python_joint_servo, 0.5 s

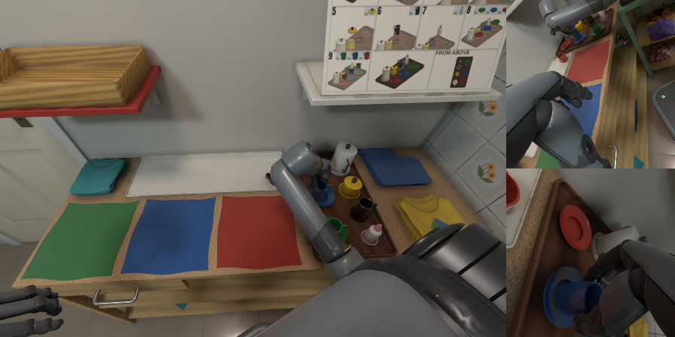R joints -4 13 0 111 -28 -101 37, 403 -438 84, -38 -20 -90, 59 -80 -7, 38, tips 16 17 123, 26 73 125, 6 71 124, -14 43 56. L joints -21 54 27 125 -82 95 117, 312 280 238, 0 0 -100, -17 99 0, 96, tips 17 13 122, 29 -106 123, 6 -107 125, -18 -107 121. Torso joints 667. Base. Head -28 48. Camera 120 -37 660, 59 -31 -74, -47 -88 0
right.servo_j([-0.077, 0.228, 0.007, 1.938, -0.480, -1.770, 0.651])
right.gripper.move(0.038)
right.move_thumb(0.016, 0.017, 0.123)
right.move_index(0.026, 0.073, 0.125)
right.move_middle(0.006, 0.071, 0.124)
right.move_ring(-0.014, 0.043, 0.056)
left.servo_j([-0.375, 0.939, 0.466, 2.189, -1.428, 1.650, 2.039])
left.gripper.move(0.096)
left.move_thumb(0.017, 0.013, 0.122)
left.move_index(0.029, -0.106, 0.123)
left.move_middle(0.006, -0.107, 0.125)
left.move_ring(-0.018, -0.107, 0.121)
torso.move(0.667)
base.move(0.000, 0.000, 0.000)
head.move(-0.490, 0.839)

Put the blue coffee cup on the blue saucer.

right.servo_j([-0.055, 0.225, 0.046, 1.876, -0.491, -1.773, 0.704])
right.gripper.move(0.024)
right.move_thumb(0.018, 0.032, 0.121)
right.move_index(0.025, 0.064, 0.123)
right.move_middle(0.006, 0.064, 0.123)
head.move(-0.488, 0.838)
